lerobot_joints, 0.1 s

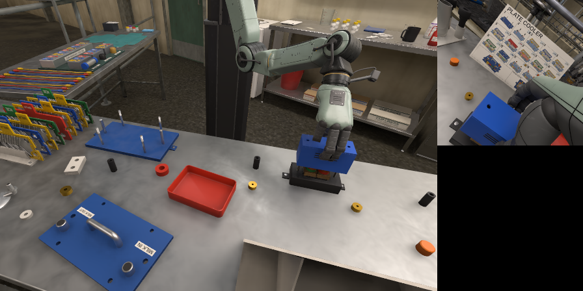R joints -48 21 94 -28 -89 44, 544 389 140, 0 0 -100, 100 -4 0, 54, tips 19 16 149, 30 89 150, 8 89 150, -13 51 68. Torso joints 715. Camera 1079 192 518, -77 -16 -62, -21 98 2
{"j1.pos": -47.9, "j2.pos": 20.9, "j3.pos": 93.5, "j4.pos": -27.8, "j5.pos": -89.0, "j6.pos": 44.4, "grip.pos": 46, "thumb_x.pos": 19.3, "thumb_y.pos": 16.2, "thumb_z.pos": 148.7, "index_x.pos": 30.4, "index_y.pos": 88.9, "index_z.pos": 149.8, "middle_x.pos": 8.4, "middle_y.pos": 88.8, "middle_z.pos": 150.0, "ring_x.pos": -13.5, "ring_y.pos": 50.8, "ring_z.pos": 67.6, "t1.pos": 714.8}

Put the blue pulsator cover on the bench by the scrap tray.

{"j1.pos": -47.9, "j2.pos": 22.3, "j3.pos": 96.2, "j4.pos": -27.8, "j5.pos": -92.7, "j6.pos": 42.5, "grip.pos": 34, "thumb_x.pos": 20.4, "thumb_y.pos": 27.8, "thumb_z.pos": 147.6, "index_x.pos": 29.9, "index_y.pos": 83.2, "index_z.pos": 148.9, "middle_x.pos": 8.3, "middle_y.pos": 83.3, "middle_z.pos": 148.5, "ring_x.pos": -14.3, "ring_y.pos": 51.5, "ring_z.pos": 67.0, "t1.pos": 714.8}
